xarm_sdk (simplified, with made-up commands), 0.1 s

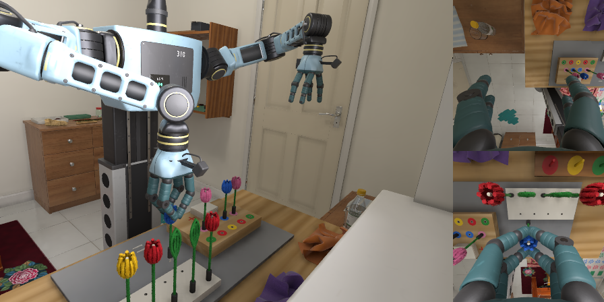R 414 -222 186, 0 -1 -100, 1 -100 1, 0, tips 19 -4 130, 19 6 131, -19 5 131, -19 -5 131. L 428 314 405, 0 0 -100, 0 -100 0, 112, tips 19 66 131, 19 -66 131, -19 -66 131, -19 66 131. Base. Camera 825 -554 465, -61 74 -27, 76 65 7
right.set_servo_cartesian([413.8, -222.1, 185.9, 179.6, 0.2, 0.8])
right.set_gripper_position(0)
right.move_thumb(19.0, -4.2, 130.4)
right.move_index(18.6, 6.2, 130.7)
right.move_middle(-18.6, 5.4, 130.6)
right.move_ring(-18.6, -5.0, 130.8)
left.set_servo_cartesian([428.0, 314.2, 405.2, -179.9, 0.1, 0.0])
left.set_gripper_position(850)
left.move_thumb(18.6, 66.1, 131.0)
left.move_index(18.6, -66.1, 131.0)
left.move_middle(-18.6, -66.1, 131.0)
left.move_ring(-18.6, 66.1, 131.0)
base.move(0.0, 0.0, 0.0)

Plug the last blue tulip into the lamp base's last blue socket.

right.set_servo_cartesian([414.6, -151.5, 186.0, 180.0, 0.2, 0.8])
right.move_thumb(18.8, 8.9, 123.7)
right.move_index(18.6, -15.7, 118.7)
right.move_middle(-18.6, -16.6, 118.0)
right.move_ring(-18.6, 17.0, 118.2)
left.set_servo_cartesian([427.9, 314.2, 405.1, -180.0, 0.1, 0.0])
